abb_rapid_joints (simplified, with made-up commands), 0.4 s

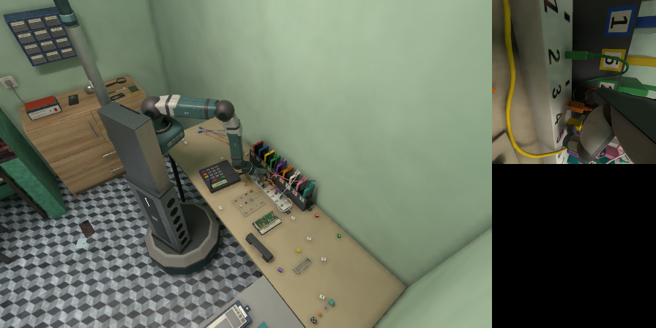R joints 63 82 94 -53 -64, 306 -534 39, -24 -72 -65, 96 -29 -3, 3, tips 17 34 107, 18 60 108, 6 44 65. Torso joints 806. Base. Camera -597 -919 1249, 59 35 -73, 53 -85 1
MoveAbsJ [62.9,81.9,93.8,-53.2,-64.2], v10, fine, tool0;
g_MoveTo 3.0;
Set_thumb [17.2,34.3,107.3];
Set_index [17.9,60.2,108.2];
Set_middle [6.5,44.3,64.7];
Set_torso [806.2];
Set_base [0.0,0.0,0.0];

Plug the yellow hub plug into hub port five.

MoveAbsJ [63.1,81.9,93.7,-53.1,-64.3], v10, fine, tool0;
g_MoveTo 13.9;
Set_thumb [17.4,26.4,106.6];
Set_index [16.9,67.8,107.2];
Set_middle [6.5,42.9,72.7];
